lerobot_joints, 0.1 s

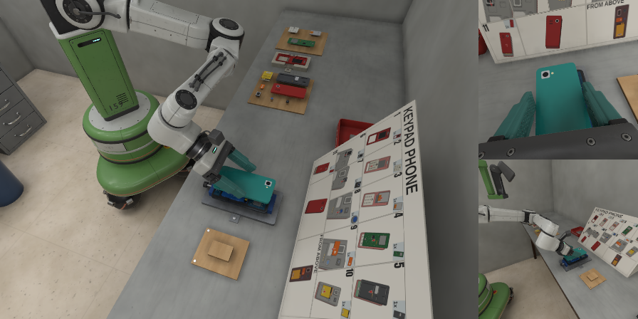R joints -60 73 92 117 -19 -93 93, 874 108 68, 67 45 -59, 57 -82 3, 71. Torso joints 342. Base. Camera 1178 -113 618, -52 35 -78, 59 81 -2
{"j1.pos": -59.8, "j2.pos": 72.6, "j3.pos": 92.3, "j4.pos": 116.6, "j5.pos": -19.1, "j6.pos": -93.4, "j7.pos": 92.8, "grip.pos": 76, "t1.pos": 341.7, "forward.pos": 0.0, "left.pos": 0.0, "turn_left.pos": 0.0}

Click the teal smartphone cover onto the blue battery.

{"j1.pos": -57.8, "j2.pos": 71.8, "j3.pos": 92.4, "j4.pos": 114.9, "j5.pos": -18.4, "j6.pos": -93.3, "j7.pos": 92.4, "grip.pos": 65, "t1.pos": 341.7, "forward.pos": 0.0, "left.pos": 0.3, "turn_left.pos": 0.0}
